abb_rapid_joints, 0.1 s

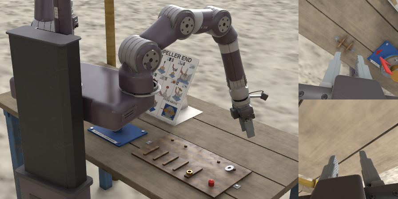R joints 21 60 26 73 -51 9 -106, 509 -396 70, 19 -21 -96, 71 70 -1, 45. L joints 34 32 3 105 0 40 -19, 406 409 307, 0 1 -100, 26 -97 -1, 30. Torso joints 857. Base. Camera -1045 -941 945, 76 49 -42, 54 -84 0
T_ROB_R: MoveAbsJ [21.5,59.9,25.6,73.4,-51.2,9.3,-106.2], vmax, fine, tool0;
T_ROB_R: g_MoveTo 44.6;
T_ROB_L: MoveAbsJ [33.7,31.8,3.0,105.1,0.2,39.7,-18.6], vmax, fine, tool0;
T_ROB_L: g_MoveTo 30.2;
Set_torso [856.9];
Set_base [0.0,0.0,0.0];

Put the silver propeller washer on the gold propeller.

T_ROB_R: MoveAbsJ [21.4,59.9,25.7,73.3,-51.3,9.3,-106.1], vmax, fine, tool0;
T_ROB_L: MoveAbsJ [33.8,32.0,3.0,104.9,0.2,39.8,-18.7], vmax, fine, tool0;
Set_base [-35.7,31.0,-4.2];
